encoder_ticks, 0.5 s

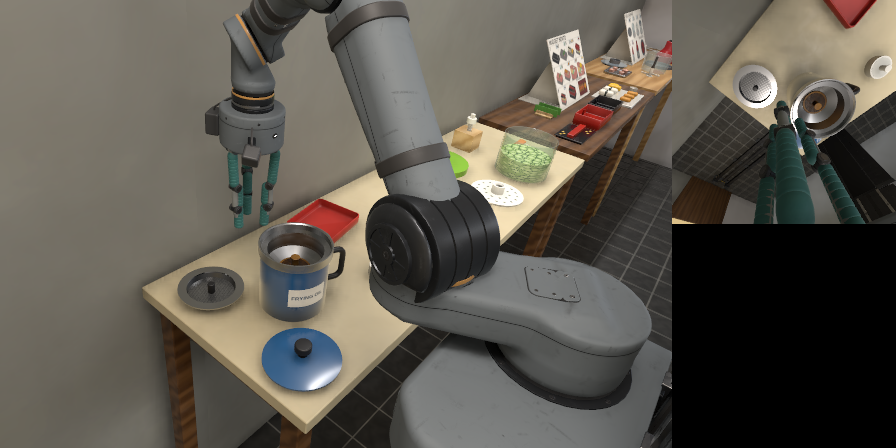R joints -28 43 33 97 -15 56 -30, 579 -31 987, 2 -1 -100, 0 -100 1, 34. Torso joints 808. Base. Camera 28 469 1462, 49 -68 -54, -76 -64 11
1729,2541,2426,3152,1875,2690,1706,34,808,0,0,2048

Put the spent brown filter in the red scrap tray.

1750,2638,2372,3308,1902,2581,1624,34,808,0,0,2048
